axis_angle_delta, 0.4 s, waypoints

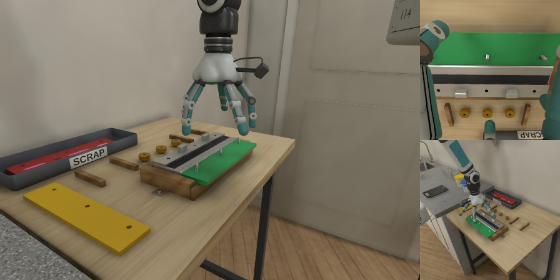R 457 -140 116, -1 0 -100, 96 29 -1, 151, tips 0 -83 146, 112 -36 130, 49 67 147, -49 67 147, -111 -36 130. Base. Camera 367 396 258, 18 -93 -32, -98 -20 3

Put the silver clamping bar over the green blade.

position: 2.1 -1.3 -0.6; rotation: 0.00 0.00 1.00 46.8; gripper: 15.0; thumb: 0.0 0.0 0.0; index: 0.1 0.0 0.0; middle: -0.1 -0.1 0.0; ring: 0.0 0.0 0.0; little: -0.1 0.0 -0.1
